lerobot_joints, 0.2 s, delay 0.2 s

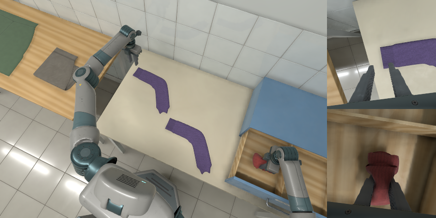R joints 68 61 -74 97 79 -87 -65, 589 -434 70, 0 0 -100, -98 -18 0, 30. L joints 73 50 -64 58 74 -94 10, 701 551 113, 0 0 -100, 9 -100 0, 36. Torso joints 699. Base. Camera 121 -89 1264, 33 23 -92, 57 -82 0
{"right_j1.pos": 67.6, "right_j2.pos": 61.1, "right_j3.pos": -74.2, "right_j4.pos": 97.2, "right_j5.pos": 78.9, "right_j6.pos": -87.2, "right_j7.pos": -65.3, "right_grip.pos": 23, "left_j1.pos": 72.5, "left_j2.pos": 50.0, "left_j3.pos": -64.0, "left_j4.pos": 58.1, "left_j5.pos": 73.9, "left_j6.pos": -94.2, "left_j7.pos": 10.2, "left_grip.pos": 28, "t1.pos": 698.6, "forward.pos": 0.0, "left.pos": 0.0, "turn_left.pos": 0.0}

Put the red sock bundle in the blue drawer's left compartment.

{"right_j1.pos": 64.8, "right_j2.pos": 60.4, "right_j3.pos": -74.9, "right_j4.pos": 95.7, "right_j5.pos": 77.1, "right_j6.pos": -84.1, "right_j7.pos": -65.8, "right_grip.pos": 54, "left_j1.pos": 72.5, "left_j2.pos": 50.0, "left_j3.pos": -64.0, "left_j4.pos": 58.1, "left_j5.pos": 73.9, "left_j6.pos": -94.2, "left_j7.pos": 10.2, "left_grip.pos": 28, "t1.pos": 698.7, "forward.pos": 0.0, "left.pos": -0.1, "turn_left.pos": 0.0}
